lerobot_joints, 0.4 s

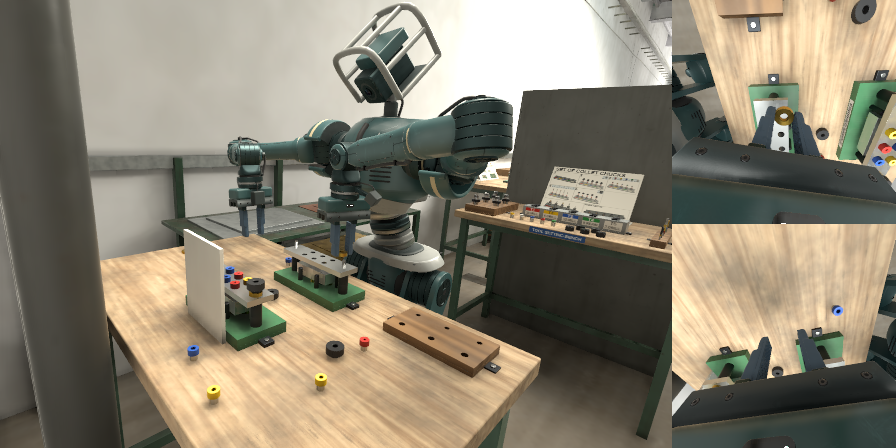R joints 77 63 -79 131 -93 88 -22, 337 -206 121, 0 10 -99, -100 0 0, 38. L joints 106 35 -104 134 -85 78 -8, 291 100 142, 0 0 -100, 97 -26 0, 25. Torso joints 432. Base. Camera 854 651 402, -68 -69 -25, -72 69 5
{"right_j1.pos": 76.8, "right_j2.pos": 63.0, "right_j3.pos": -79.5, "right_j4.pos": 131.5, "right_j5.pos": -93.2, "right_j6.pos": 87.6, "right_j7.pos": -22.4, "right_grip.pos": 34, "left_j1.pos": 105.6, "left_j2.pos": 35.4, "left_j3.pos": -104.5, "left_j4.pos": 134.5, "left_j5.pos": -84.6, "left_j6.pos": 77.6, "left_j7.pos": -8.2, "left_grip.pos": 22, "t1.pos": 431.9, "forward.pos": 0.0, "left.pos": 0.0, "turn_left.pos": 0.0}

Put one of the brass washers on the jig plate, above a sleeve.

{"right_j1.pos": 74.8, "right_j2.pos": 73.9, "right_j3.pos": -78.4, "right_j4.pos": 122.1, "right_j5.pos": -93.0, "right_j6.pos": 86.9, "right_j7.pos": -42.5, "right_grip.pos": 34, "left_j1.pos": 104.0, "left_j2.pos": 32.2, "left_j3.pos": -104.9, "left_j4.pos": 136.4, "left_j5.pos": -86.8, "left_j6.pos": 76.4, "left_j7.pos": -2.7, "left_grip.pos": 0, "t1.pos": 432.0, "forward.pos": -0.2, "left.pos": -0.1, "turn_left.pos": 0.0}
